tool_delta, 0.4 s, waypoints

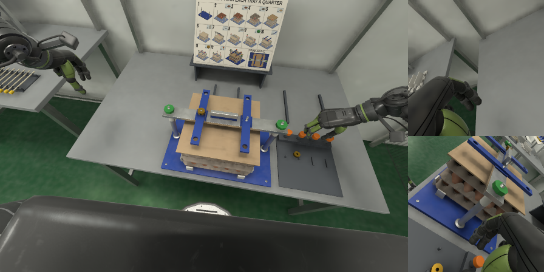R 426 519 307, -1 100 0, -98 -1 22, 38, tips 15 21 124, 24 73 125, 6 73 125, -10 40 66, -22 39 59. L -390 357 409, 0 100 0, 24 0 -97, 51, tips 15 -14 124, 24 -80 125, 6 -80 125, -10 -40 66, -21 -39 60. Base. Camera 1412, 0 86 51, 100 0 0

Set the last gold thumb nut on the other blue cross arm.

R502497632500500514501t500500500i500499500m500501500r500500500l501500500 L500500500500500500501t500500500m500500500r500500500l500500499 B500500500
